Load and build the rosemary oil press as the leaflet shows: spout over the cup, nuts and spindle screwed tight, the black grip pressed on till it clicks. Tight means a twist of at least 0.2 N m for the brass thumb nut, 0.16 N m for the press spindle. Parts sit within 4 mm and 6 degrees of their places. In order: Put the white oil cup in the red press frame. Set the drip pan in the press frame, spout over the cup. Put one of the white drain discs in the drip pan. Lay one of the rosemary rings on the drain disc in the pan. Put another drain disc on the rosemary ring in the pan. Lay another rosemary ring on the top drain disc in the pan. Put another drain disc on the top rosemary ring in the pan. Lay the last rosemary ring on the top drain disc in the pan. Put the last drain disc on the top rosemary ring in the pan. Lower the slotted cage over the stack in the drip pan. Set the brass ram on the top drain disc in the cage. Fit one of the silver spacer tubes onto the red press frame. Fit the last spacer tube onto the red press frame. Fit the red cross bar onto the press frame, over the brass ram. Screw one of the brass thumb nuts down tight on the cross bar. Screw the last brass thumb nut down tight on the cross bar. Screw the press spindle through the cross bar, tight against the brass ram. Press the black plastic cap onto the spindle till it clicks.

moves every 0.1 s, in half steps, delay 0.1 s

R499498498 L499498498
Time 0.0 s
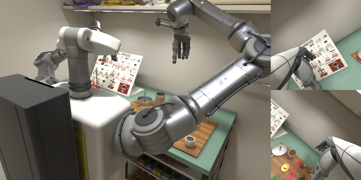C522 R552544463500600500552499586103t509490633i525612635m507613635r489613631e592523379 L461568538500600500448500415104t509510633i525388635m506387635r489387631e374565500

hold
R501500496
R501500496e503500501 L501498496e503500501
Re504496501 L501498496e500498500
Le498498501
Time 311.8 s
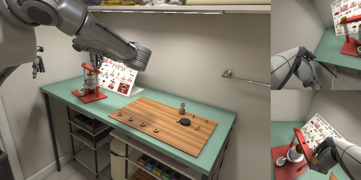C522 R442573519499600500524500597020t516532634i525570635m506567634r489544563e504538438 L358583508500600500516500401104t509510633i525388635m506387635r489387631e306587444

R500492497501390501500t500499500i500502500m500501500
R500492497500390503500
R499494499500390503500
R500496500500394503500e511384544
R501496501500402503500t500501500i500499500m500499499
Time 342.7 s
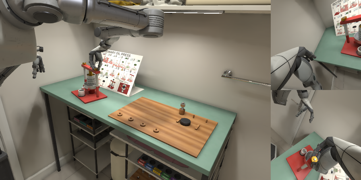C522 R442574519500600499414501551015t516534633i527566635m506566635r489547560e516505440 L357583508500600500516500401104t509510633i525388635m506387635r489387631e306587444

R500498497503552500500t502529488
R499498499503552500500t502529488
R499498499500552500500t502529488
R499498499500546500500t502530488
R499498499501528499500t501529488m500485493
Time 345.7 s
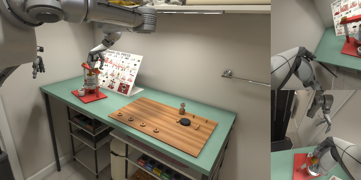C522 R442573519500600501400500491028t515528634i525573635m507573635r489544571e509502451 L358583508500600500516500401104t509510633i525388635m506387635r489387631e306587444

R500500497500504500500t500499500i500499500
R500502500500510500500t500503501i500496500m500496500
R499502499500526500500i500495500m500495500
R499500499500542500500t501504500i500495500m500495500
R500498497500550500500t501505500i500494500m500495500e522484471
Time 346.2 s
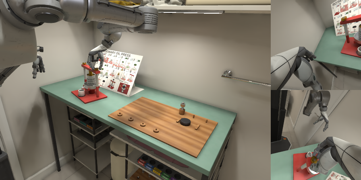C522 R442574519500600501400500505023t515530635i525569636m507569635r489544571e510502450 L358583508500600500516500401104t509510633i525388635m506387635r489387631e307587444

R501498496500552500500t501506500i500499500m500499500
R501498499500554500500t500506498i500496498m500496498
R501500499500552500500t502518494i498490496m500490495r500500497
R501500499503552500500t503528488i497483494m499484492
R500498497503552500500t503531487i497482494m499483493r500500497
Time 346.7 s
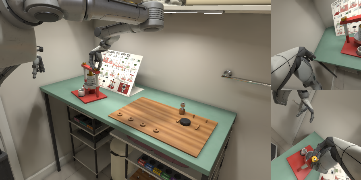C522 R442574519501600499416501554017t516535634i526568635m507568635r489544569e516499442 L357583508500600500516500401104t509510633i525388635m506387635r489387631e306586444

R499498499501552501500t503530487m499484493r500500497
R499498499500552500500t503529488r500500497
R499498499501552499500t503530487r500500497
R499498499503550500500t503529487r500501497
R499496499503532500500t503530487i495483493r500501497
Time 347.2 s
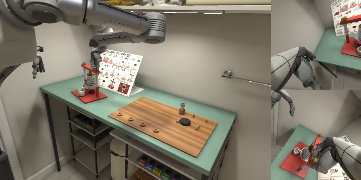C522 R442574519500600500450500586015t516535634i528566635m506567635r489544565e517512435 L358583508500600500516500401104t509510633i525388635m506387635r489387631e306586444

Rt503530487r500501497
Rt503529487r500501497
Rt503530487
R500496500500502500500t502523491i496487495m500489495
R500498500500506500500t501508498i499496499m500496499r500500501
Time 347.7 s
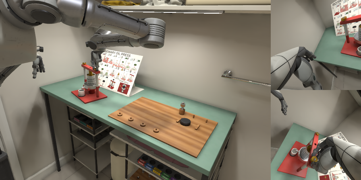C522 R442574519500600500454500589016t516534634i527567635m506567635r489546561e517514435 L358583508500600500516500401104t509510633i525388635m506387635r489387631e306586444

R500498500500508500500t500500501i500501500m500501500
Rt500499500
Rm500501500
Rt500500499i500500499m500501500
Rt500499499i500502500m500503500
Rt499496500i499505500m500505500r500499503
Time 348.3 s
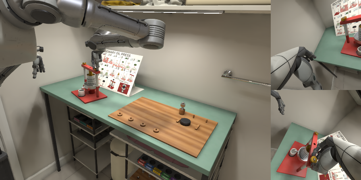C522 R442574519500600500457500590021t515531634i528569635m506568635r489546562e516515435 L358583508500600500516500401104t509510633i525388635m506387635r489387631e306586444

Rt499496500i498505500r500499505
Rt500498500i498502500m501502500r500499506
R497498497500496500500r500499506
R497496497499486499500t500501500
R500496497499454499500
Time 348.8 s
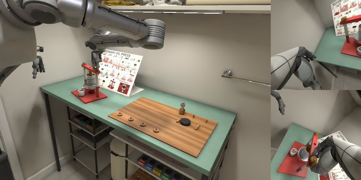C522 R442574519500600500455500589028t515528634i526573635m507573635r489544569e517514435 L358583508500600500516500401104t509510633i525388635m506387635r489387631e306586444

R500496497500420500500t500500501r500500501e503394538
R503494500500410500500
R504490504500416500500
R500492503500416500500e474500542
R494496500499406501500e463550548
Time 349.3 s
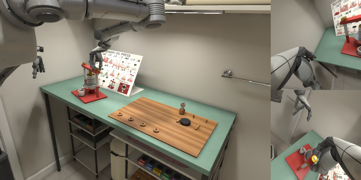C522 R443574520502600501408501540028t515528634i526574636m507573635r489544571e514495445 L358583508500600500516500401104t509510633i525388635m506387635r489387631e306587444

R494498495497404503500i500499500
R496496496497438503500
hold
R496498496497496500500
hold
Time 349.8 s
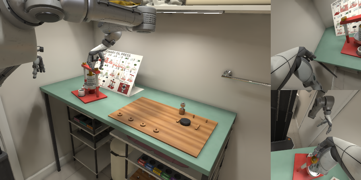C522 R442574519500600501401500488028t515528634i526573635m507573635r489544571e509502452 L358583508500600500516500401104t509510633i525388635m506387635r489387631e306587444

R500498497
Rt501503500i500498500m500498500
R499500499501504499500t501506500i500495500m500496500
R499502499501512499500i500495500m500496500
R500500497500528500500t501505500i500494500m500495500
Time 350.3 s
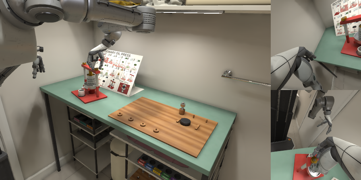C522 R442574519500600500401500489023t515531634i526571636m507571635r489544571e508502453 L358583508500600500516500401104t509510633i525388635m506387635r489387631e306587444

R500500497500544500500t500502500i500499500m500499500
R500500497500552500500t501515495i499493497m500493497r500500499
R501500499500552500500t503527489i498488495m499488494r500500497e522482471
R501500499501552501500t504534485i497484493m499484492
R499498499503552500500t503531486i496483494r500500497
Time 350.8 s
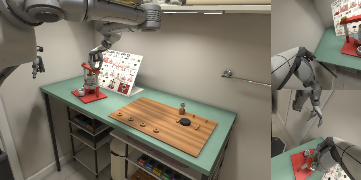C522 R442574519501600499403501526017t516535634i527568635m507569635r489544570e513499446 L358583508500600500516500401104t509510633i525388635m506387635r489387631e306587444

R499498499501552499500t503530487m499485494r500500497
R499498499500552500500t503530487m499486494r500500497
R496498496501554501500t503530487i496481493r500500497
R494498495501554501500t503531487m500488495r500501497
R493498493500554500500t503531487m501492497r500501497
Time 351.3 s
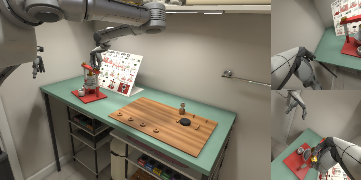C522 R443574520500600500429500571015t516535634i527569635m506564633r489544565e517504438 L358583508500600499516499401104t509510633i525388635m506387635r489387631e306587444

R491498495501548499500t503531487r500501497
R493498496501530499500t503531487m500491496r500501498
Rt503530487m500489495r500501498
Rt503530487r500501499
Rt503530487r500501499
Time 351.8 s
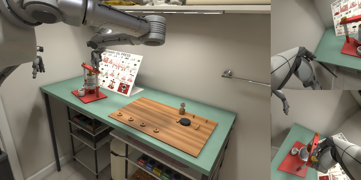C522 R442574519501600500451500587015t516536634i528568635m506566634r489546561e517511436 L358583508500600500516500401104t509510633i525388635m506387635r489387631e306586444

R496500499499502501500t502522492i496487496m500492497
R496500499499506501500t500507498i499496499m500498499
R496500499500508500500t500499500i500501500m500501500r500499501
hold
Ri500501500m500501500
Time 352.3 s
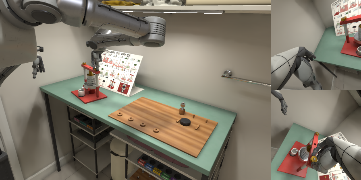C522 R442574519500600501454500589019t516533634i528569635m506567634r489546561e517513435 L358583508500600500516500401104t509510633i525388635m506387635r489387631e306586444

Rt500500499i500501500m500501500
Rt500498500i500504500m500504500
R499498499t499495500i499505500m500506501r500499503
Rt499494500i498503500m501506501r500499506
Rt500497500i498500500m501502501r500498507
R499498499500496500500r500499506
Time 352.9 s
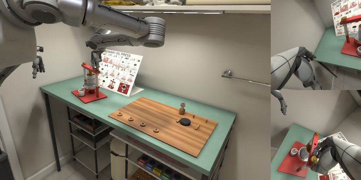C522 R442574519500600500454500589029t515529634i527574635m506573635r489544564e517513435 L358583508500600500516500401104t509510633i525388635m506387635r489387631e306587444

R499498499500484500500t500501500r500500504
R500496497499452499500m500499500r500500503
R500496497499424499500
R501492501500416500500
R500492503501418501500e479440549
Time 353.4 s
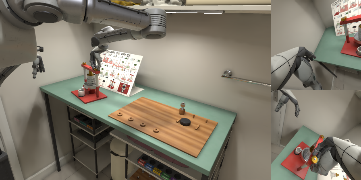C522 R442574519501600500423501564028t515528634i526573635m507573635r489543571e516497442 L358583508500600500516500401104t509510633i525388635m506387635r489387631e306586444

R499494501499416501500e474502542
R496496499499406501500
R496496496499402501500
R494496497499434501500i500499500
R494498497497474500500
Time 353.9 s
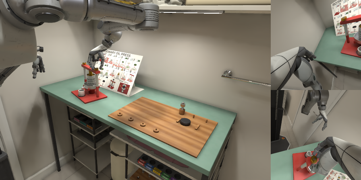C522 R442574519500600502401500489028t515528634i526573636m506573635r489543571e509501453 L358583508500600500516500401104t509510633i525388635m506387635r489387631e307587444

hold
hold
R500500497500504500500t500501500i500498500m500498500
R499502499500510500500t501504500i500494500m500495500
R499500499500526500500m500495500
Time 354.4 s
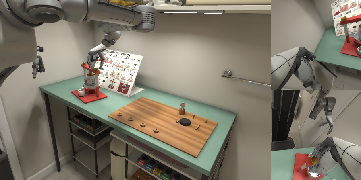C522 R442574519500600501401500486027t515529634i526572636m506572635r489543571e508501453 L358583508500600500516500401104t509510633i525388635m506387635r489387631e306587444

R500498497500542500500t501504501i500494500m500495500
R501498496500550500500t500499500i500498499m500499499
R503498497500552500500t501511497i498493498m500493497r500500499e522482471
R501500499500554500500t502523491i497488495m500487494r500500497
R501500501503552500500t503531487i497483494m499482492
